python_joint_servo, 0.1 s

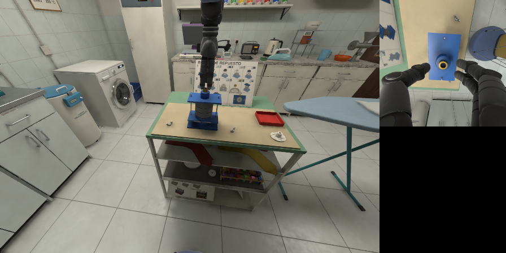R joints 141 13 -123 94 -69 47 -13, 743 -8 252, 0 -1 -100, -100 4 0, 57, tips 0 -41 176, 15 40 178, -15 39 178. Torso joints 458. Base. Camera 141 6 465, 77 8 -63, 11 -99 0
arm.servo_j([2.455, 0.233, -2.141, 1.642, -1.211, 0.825, -0.227])
arm.gripper.move(0.057)
arm.move_thumb(0.000, -0.041, 0.176)
arm.move_index(0.015, 0.040, 0.178)
arm.move_middle(-0.015, 0.039, 0.178)
torso.move(0.458)
base.move(0.000, 0.000, 0.000)

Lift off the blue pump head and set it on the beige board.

arm.servo_j([2.448, 0.234, -2.139, 1.647, -1.208, 0.818, -0.220])
